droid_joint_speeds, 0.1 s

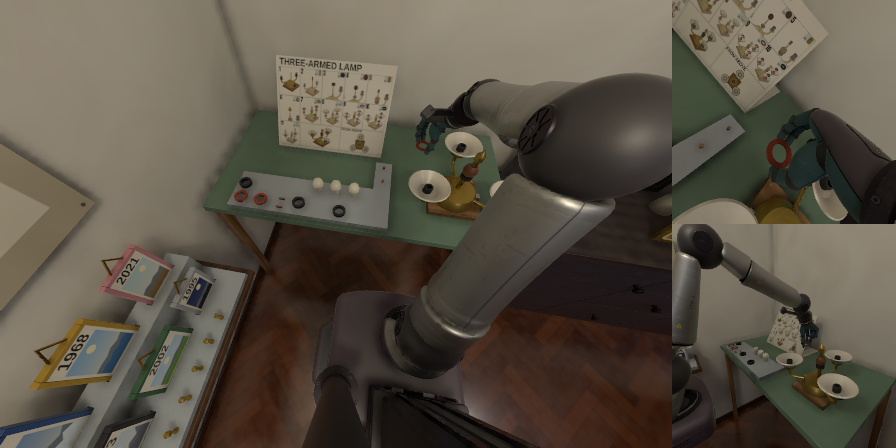R joints 14 23 5 92 26 35 -44, 612 -29 941, -1 1 -100, 96 29 0, 40, tips 15 18 124, 24 73 125, 6 73 126, -10 42 59, -21 41 53. Torso joints 558. Base. Camera 8 163 1427, 49 7 -87, 14 -99 0

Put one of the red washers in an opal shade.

[0.16, 0.31, -0.18, -0.49, -0.06, 0.14, 0.14, 0.74, 0.000, 0.000, 0.000, 0.000, 0.000, 0.000, 0.000, 0.000, 0.000, 0.000, 0.000, 0.000, 0.000, 0.000, 0.000, 0.000, 0.000, 0.000, 0.00]
